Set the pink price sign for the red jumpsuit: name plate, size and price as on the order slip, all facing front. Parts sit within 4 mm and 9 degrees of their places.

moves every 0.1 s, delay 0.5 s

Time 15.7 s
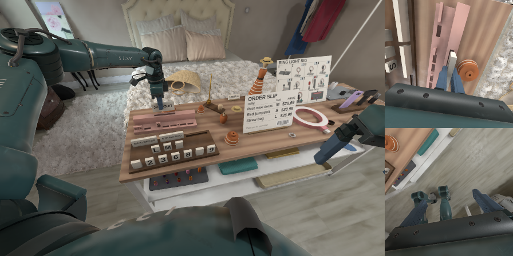C544 R581564286500600500595500470110e629520231 L462596382500600500482500598010e419523323 E517544

hold
hold
hold
L500501500500500500514
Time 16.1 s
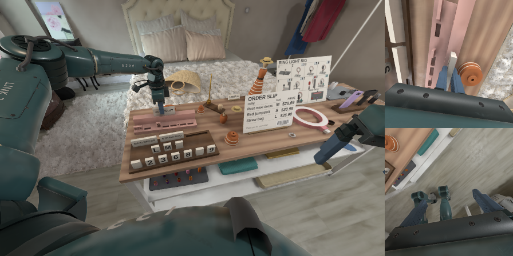C544 R581564286500600500595500470110e629520231 L462603382500600500482500598010e420526324 E517544

hold
hold
hold
hold
hold
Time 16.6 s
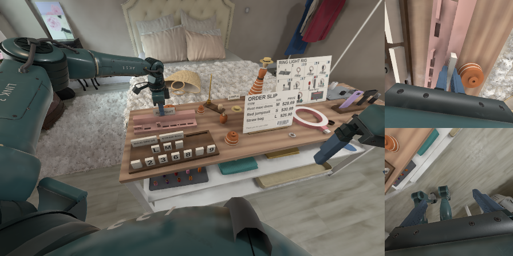C544 R581564286500600500595500470110e629520231 L462604382500600500482500598010e420527324 E517544

L500491500
L500480499
L500469498500502500500
L502464497500507500500
L505472491500520500500
